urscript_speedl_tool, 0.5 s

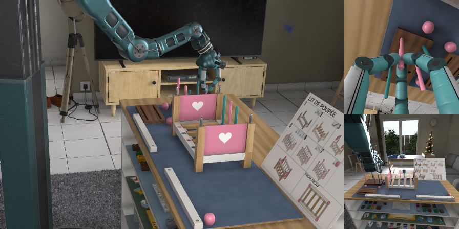R 165 647 1963, 0 100 0, -100 0 -8, 5, tips 0 -12 151, 9 5 151, -9 5 151. Base. Camera 795, 1 36 93, 100 -4 0

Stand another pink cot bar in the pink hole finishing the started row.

speedl(in_tool([0.000, -0.002, -0.023, 0.00, 0.00, 0.00]), a=5)
rq_move(255)
set_thumb([0.000, 0.000, 0.000])
set_index([0.000, 0.000, 0.000])
set_middle([0.000, 0.000, 0.000])
set_base([0.000, 0.000, 0.000])
